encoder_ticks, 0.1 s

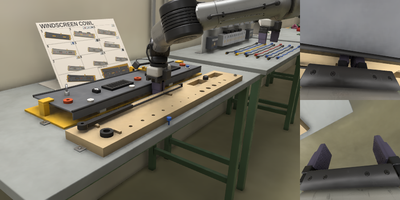R joints 66 54 -66 123 81 -101 65, 430 -241 153, 0 0 -100, 0 -100 0, 94. L joints 67 66 -91 98 77 -70 51, 473 418 -4, 0 0 -100, 28 -96 0, 8. Torso joints 373. Base. Camera -349 1081 344, 75 -57 -34, -60 -80 2
2802,2660,1296,3448,2964,897,2791,94,2812,2803,1017,3169,2926,1249,2628,8,373,0,0,2048

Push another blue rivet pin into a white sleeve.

2802,2660,1296,3448,2964,897,2792,94,2817,2806,1020,3173,2928,1242,2628,0,373,0,0,2048
